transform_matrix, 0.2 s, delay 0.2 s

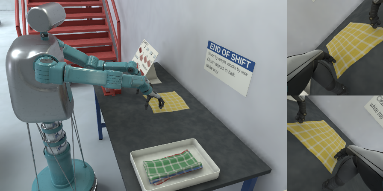R 644 -116 41, -6 0 -100, 100 1 -6, 83, tips 15 -2 124, 21 95 126, 4 96 125. L 653 97 41, -7 0 -100, -100 -1 7, 83, tips 15 3 124, 21 -96 125, 4 -95 125. Base. Camera 159 -1284 834, 29 82 -49, 95 -32 2
right matrix: -0.008 0.998 -0.063 0.644 1.000 0.008 0.000 -0.116 0.001 -0.063 -0.998 0.041; gripper: 0.083; thumb: 0.015 -0.002 0.124; index: 0.021 0.095 0.126; middle: 0.004 0.096 0.125
left matrix: 0.008 -0.998 -0.067 0.653 -1.000 -0.008 0.002 0.097 -0.002 0.067 -0.998 0.041; gripper: 0.083; thumb: 0.015 0.003 0.124; index: 0.021 -0.096 0.125; middle: 0.004 -0.095 0.125
base: 0.000 0.000 0.000

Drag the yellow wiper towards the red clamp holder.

right matrix: -0.008 0.998 -0.061 0.644 1.000 0.008 -0.001 -0.116 0.000 -0.061 -0.998 0.024; gripper: 0.082; index: 0.021 0.095 0.125
left matrix: 0.008 -0.998 -0.065 0.653 -1.000 -0.008 0.002 0.097 -0.002 0.065 -0.998 0.025; middle: 0.004 -0.096 0.125
